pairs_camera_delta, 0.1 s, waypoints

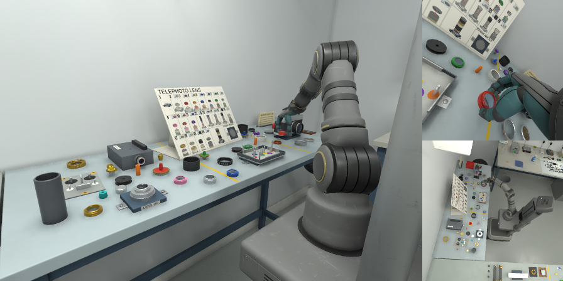R 317 -39 997, -2 96 28, -41 -26 88, 34, tips 13 16 104, 20 62 105, 6 62 105. Base. Camera 314, 2 -96 -27

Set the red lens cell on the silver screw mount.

position x=-109 y=+6 z=-44 rotation rx=-0.1 ry=-1.4 rz=-0.4 grip=-14 thumb thumb_x=+1 thumb_y=+13 thumb_z=-2 index index_x=-1 index_y=-7 index_z=-2 middle middle_x=+0 middle_y=-7 middle_z=-2 | base forward=+0 left=+0 turn_left=+0.0
